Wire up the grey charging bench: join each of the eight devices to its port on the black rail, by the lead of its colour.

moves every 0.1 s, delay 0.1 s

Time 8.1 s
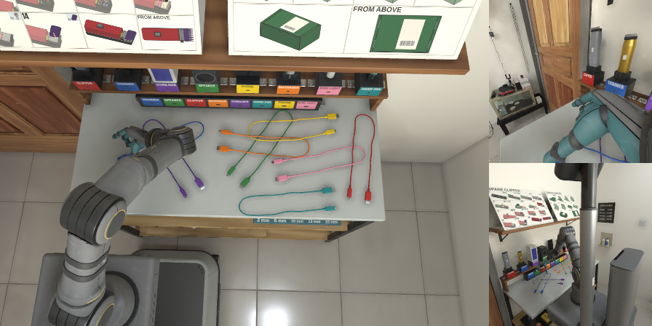C573 R418748334437568463449500586058t513491604i513587604m505537562e437666281

R508553506t500512491i500487490
R507553505t500512487i500489487
R505548503t500510489i500491490
R503537501t500511493i500490495
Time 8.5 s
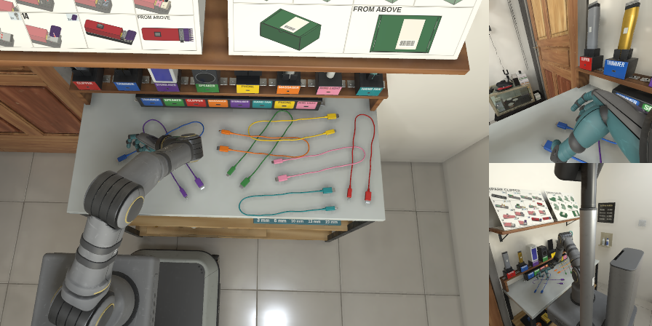C573 R420767336437568462449500586034t513507595i513570594m505537562e442679289

R501526501t501510497i501491498
R501514501t500507498i501494498m500500499
Rt500499500i500498500m501500500
Rt500501500
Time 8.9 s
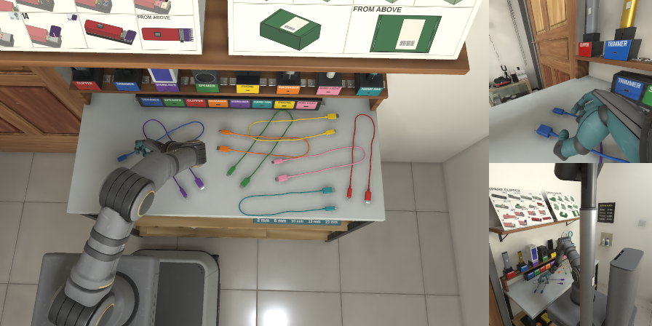C573 R421776337437568463449500586019t514517590i514561591m505537562e443684291

Ri500500501
Ri500497500
R496501497t501510497i502488495m500500498
R490505493500501500500t500501500i500500501m499500500
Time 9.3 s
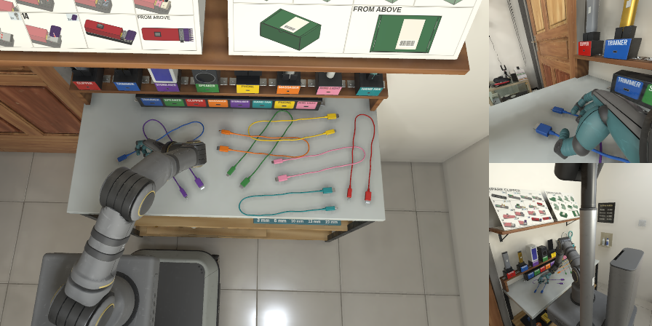C573 R421776337437568463449500586017t514518590i514559591m506537562e443684291

R485509488i499503501
R481512485500501500500m500500501
R481514486
R484516489i500501500e502504501
